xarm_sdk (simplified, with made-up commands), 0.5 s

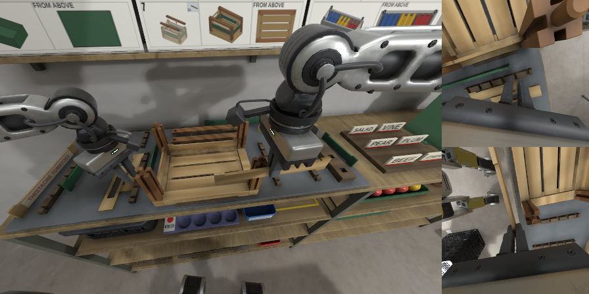R 322 -90 169, 0 -4 -100, 97 23 -1, 5. L 334 276 81, -2 -6 -100, -95 32 0, 10. Base. Camera 121 6 425, 71 6 -70, 8 -100 0
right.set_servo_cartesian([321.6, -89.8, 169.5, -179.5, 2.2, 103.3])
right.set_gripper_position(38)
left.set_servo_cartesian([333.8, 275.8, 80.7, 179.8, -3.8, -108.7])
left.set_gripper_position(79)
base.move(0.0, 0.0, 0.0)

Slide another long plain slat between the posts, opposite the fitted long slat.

right.set_servo_cartesian([324.9, 26.5, 208.3, -180.0, 1.9, 102.6])
right.set_gripper_position(0)
left.set_servo_cartesian([322.6, 287.4, 74.5, 179.9, -2.5, -129.8])
